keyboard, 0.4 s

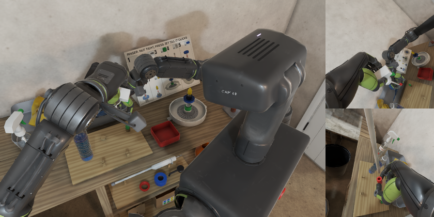R -151 617 612, 1 100 -8, -100 1 -4, 4, tips 18 33 106, 18 58 108, 7 45 63, -11 43 56, -22 42 51. L -107 373 456, -8 84 53, -31 49 -82, 22, tips 19 -27 124, 22 -65 126, 4 -63 125, -11 -61 121, -27 -60 109. Base. Camera 1694, 1 68 73, 100 -1 0

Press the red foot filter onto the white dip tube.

R> a5 r12 s11 k6 q3 j3 x4 L> x15
